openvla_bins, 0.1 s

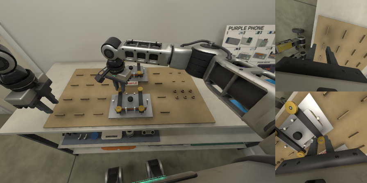R -87 -13 516, 0 64 77, -92 -31 26, 23. L -332 56 399, 0 64 77, -3 -77 64, 33. Base. Head -10 50. Camera 474, 0 -64 -77

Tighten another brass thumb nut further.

128 128 128 128 156 161 36 128 128 128 128 128 128 77 128 128 128 128 128
